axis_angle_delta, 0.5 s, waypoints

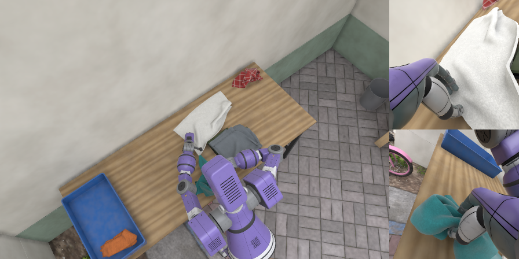R 315 -71 89, 0 0 -100, 33 94 0, 9, tips 14 38 122, 16 62 125, 5 62 125, -12 59 122. L 659 -135 19, 13 -9 -99, -81 57 -15, 30, tips 14 -25 124, 21 -69 126, 4 -69 126, -12 -70 121. Base. Camera -87 275 1983, 37 -22 -90, -59 -80 -5

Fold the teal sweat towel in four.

right position: -1.1 0.0 0.5; rotation: 0.28 0.85 -0.44 0.3; gripper: 0.0; thumb: 0.6 3.3 -1.7; index: 0.4 -2.3 -0.9; middle: 0.0 -1.0 -0.4; ring: 0.0 -0.3 -0.1
left position: -0.2 0.4 -1.4; rotation: 0.20 0.53 0.82 0.3; gripper: 4.5; thumb: 0.2 1.6 0.1; index: 0.0 0.0 0.0; middle: 0.0 -0.1 -0.1; ring: 0.0 0.0 0.0
base: 0.0 0.0 0.0
